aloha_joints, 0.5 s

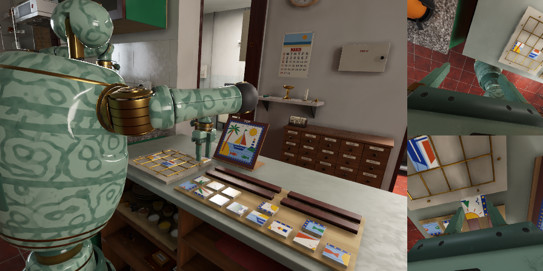R joints 110 35 -110 97 -110 89 -50, 524 -175 69, -1 -1 -100, 99 -12 -1, 51. L joints 147 64 -108 117 163 -128 98, 401 304 294, 0 0 -100, 0 -100 0, 110. Torso joints 255. Base. Camera -278 -662 413, 82 50 -26, 53 -84 6
[2.565, 1.116, -1.891, 2.039, 2.849, -2.227, 1.714, 1.00, 1.925, 0.613, -1.926, 1.693, -1.925, 1.552, -0.865, 0.46, 0.255, 0.000, 0.000, 0.000]

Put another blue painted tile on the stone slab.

[2.564, 1.115, -1.890, 2.040, 2.849, -2.224, 1.714, 1.00, 1.852, 0.242, -1.875, 1.319, -1.886, 1.573, -0.861, 0.41, 0.256, 0.000, 0.000, 0.000]
